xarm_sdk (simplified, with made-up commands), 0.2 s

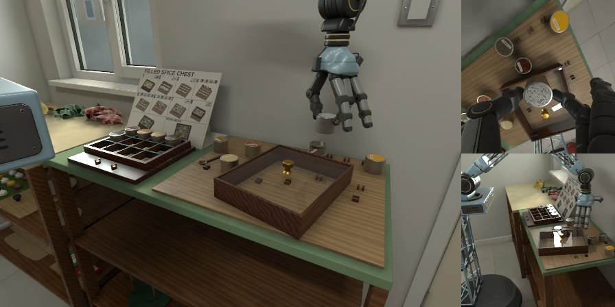R 807 -194 191, -2 -3 -100, -41 -91 4, 48, tips 0 -37 175, 30 105 172, 0 34 178, -30 99 175. Base. Camera 94 -457 381, 69 60 -40, 65 -76 0
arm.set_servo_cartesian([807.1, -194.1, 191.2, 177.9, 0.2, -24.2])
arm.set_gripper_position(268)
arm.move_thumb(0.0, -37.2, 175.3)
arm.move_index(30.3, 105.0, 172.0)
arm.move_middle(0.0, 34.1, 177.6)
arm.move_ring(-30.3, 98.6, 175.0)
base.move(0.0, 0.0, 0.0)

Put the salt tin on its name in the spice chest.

arm.set_servo_cartesian([778.9, -135.4, 188.1, 177.8, 0.7, -25.3])
arm.set_gripper_position(184)
arm.move_thumb(0.0, -4.9, 164.0)
arm.move_index(30.3, 103.0, 173.3)
arm.move_middle(0.0, -13.6, 156.1)
arm.move_ring(-30.3, 97.0, 175.9)
